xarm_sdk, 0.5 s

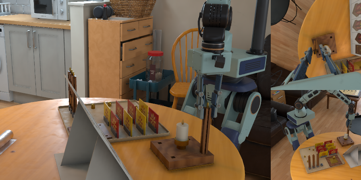R 506 335 173, 0 0 -100, 93 -38 0, 32. Base. Camera 1332 952 535, -63 -72 -29, -76 65 2
arm.set_servo_cartesian([505.9, 335.1, 172.9, 179.8, 0.1, 67.9])
arm.set_gripper_position(199)
base.move(0.0, 0.0, 0.0)

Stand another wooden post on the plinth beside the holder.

arm.set_servo_cartesian([506.0, 335.2, 203.0, 179.8, 0.1, 67.9])
base.move(-0.1, -0.1, 0.0)
